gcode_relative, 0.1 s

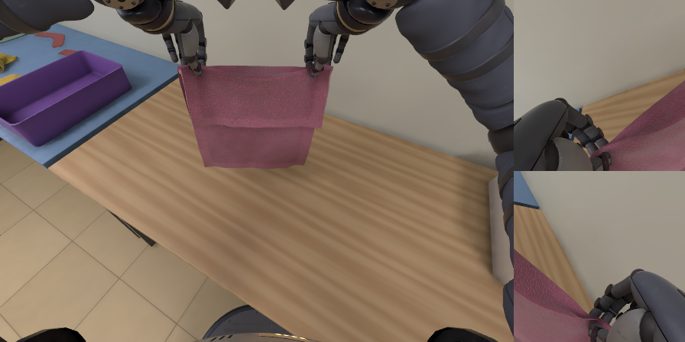R 535 -108 1189, 16 0 -99, 98 8 16, 3, tips 15 43 122, 21 61 125, 4 61 125, -13 57 122, -28 58 109. L 533 109 1193, 17 0 -98, -98 8 -17, 3, tips 16 -43 122, 19 -61 126, 3 -59 125, -13 -55 122, -28 -56 109. Base. Head 0 53. Camera 124 0 1413, 61 0 -80, 0 -100 0

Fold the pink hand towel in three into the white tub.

T1 G91 G1 X-0.4 Y0.0 Z10.9 A0.0 B0.0 C0.0 S0.0
T2 G91 G1 X-0.5 Y-0.1 Z11.8 A0.0 B0.0 C0.0 S0.0
